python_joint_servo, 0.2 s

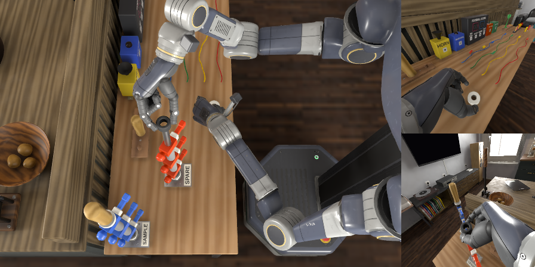R joints 8 76 -24 75 65 -92 39, 558 22 1169, -24 64 -73, 94 35 0, 16, tips 15 25 124, 15 66 126, 7 45 63, -10 43 56, -22 41 51. L joints -4 34 -58 71 40 -43 35, 431 -211 760, -29 -50 -82, -87 50 0, 36, tips 15 -12 125, 15 -82 125, 6 -43 74, -10 -40 66, -21 -39 60. Torso joints 534. Base. Camera 480 329 1920, -1 -35 -94, -100 0 1
right.servo_j([0.146, 1.328, -0.416, 1.306, 1.133, -1.613, 0.679])
right.gripper.move(0.016)
right.move_thumb(0.015, 0.025, 0.124)
right.move_index(0.015, 0.066, 0.126)
right.move_middle(0.007, 0.045, 0.063)
right.move_ring(-0.010, 0.043, 0.056)
right.move_little(-0.022, 0.041, 0.051)
left.servo_j([-0.071, 0.599, -1.006, 1.241, 0.690, -0.749, 0.606])
left.gripper.move(0.036)
left.move_thumb(0.015, -0.012, 0.125)
left.move_index(0.015, -0.082, 0.125)
left.move_middle(0.006, -0.043, 0.074)
left.move_ring(-0.010, -0.040, 0.066)
left.move_little(-0.021, -0.039, 0.060)
torso.move(0.534)
base.move(0.000, 0.000, 0.000)

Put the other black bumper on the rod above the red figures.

right.gripper.move(0.001)
right.move_thumb(0.016, 0.034, 0.122)
right.move_index(0.016, 0.057, 0.123)
right.move_little(-0.021, 0.041, 0.051)
left.servo_j([-0.069, 0.600, -1.006, 1.240, 0.693, -0.750, 0.602])
left.move_thumb(0.015, -0.011, 0.125)
